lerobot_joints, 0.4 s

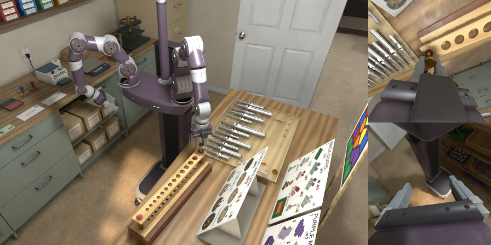R joints 40 27 37 113 0 50 0, 147 -261 150, -56 48 -68, 65 76 0, 94. L joints 49 5 34 117 1 24 -2, 245 399 193, 0 -1 -100, 74 -67 1, 27. Torso joints 828. Base. Camera 1147 818 1147, -67 -38 -63, -49 87 0
{"right_j1.pos": 40.2, "right_j2.pos": 26.7, "right_j3.pos": 37.3, "right_j4.pos": 113.4, "right_j5.pos": 0.2, "right_j6.pos": 49.8, "right_j7.pos": 0.1, "right_grip.pos": 100, "left_j1.pos": 49.0, "left_j2.pos": 5.3, "left_j3.pos": 33.9, "left_j4.pos": 117.1, "left_j5.pos": 0.8, "left_j6.pos": 24.4, "left_j7.pos": -1.8, "left_grip.pos": 29, "t1.pos": 827.9, "forward.pos": 0.0, "left.pos": 0.0, "turn_left.pos": 0.0}

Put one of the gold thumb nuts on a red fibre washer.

{"right_j1.pos": 40.1, "right_j2.pos": 26.7, "right_j3.pos": 37.3, "right_j4.pos": 113.4, "right_j5.pos": 0.3, "right_j6.pos": 49.8, "right_j7.pos": 0.1, "right_grip.pos": 100, "left_j1.pos": 49.0, "left_j2.pos": 8.3, "left_j3.pos": 36.0, "left_j4.pos": 115.6, "left_j5.pos": -0.6, "left_j6.pos": 20.3, "left_j7.pos": -0.6, "left_grip.pos": 15, "t1.pos": 827.9, "forward.pos": -0.1, "left.pos": 0.0, "turn_left.pos": 0.0}
